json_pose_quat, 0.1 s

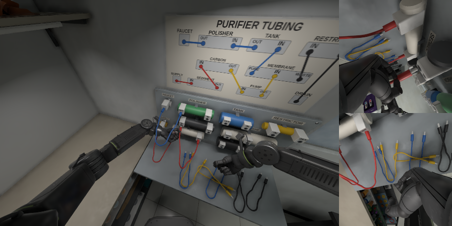R 335 -191 239, -9 94 -32, 17 -30 -94, 15, tips 14 20 91, 14 59 92, 6 37 62, -8 33 55, -18 33 50. L 525 -69 221, -3 -95 32, 18 31 93, 0, tips 15 -31 90, 16 -45 92, 6 -38 52, -9 -36 47, -18 -35 43. Base. Head 0 44. Camera 136 -2 745, 72 0 -69, 0 -100 0
{"right": {"position": [0.335, -0.191, 0.239], "rotation": [0.585, -0.805, -0.097, -0.015], "gripper": 0.015, "thumb": [0.014, 0.020, 0.091], "index": [0.014, 0.059, 0.092], "middle": [0.006, 0.037, 0.062], "ring": [-0.008, 0.033, 0.055], "little": [-0.018, 0.033, 0.050]}, "left": {"position": [0.525, -0.069, 0.221], "rotation": [0.809, 0.581, 0.038, -0.083], "gripper": 0.000, "thumb": [0.015, -0.031, 0.090], "index": [0.016, -0.045, 0.092], "middle": [0.006, -0.038, 0.052], "ring": [-0.009, -0.036, 0.047], "little": [-0.018, -0.035, 0.043]}, "base": [0.000, 0.000, 0.000], "head": [-0.001, 0.759]}

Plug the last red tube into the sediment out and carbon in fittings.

{"right": {"index": [0.014, 0.059, 0.091]}, "left": {"position": [0.531, -0.071, 0.221], "rotation": [0.809, 0.581, 0.038, -0.082], "thumb": [0.018, -0.052, 0.075], "index": [0.022, -0.023, 0.075]}, "head": [-0.003, 0.760]}
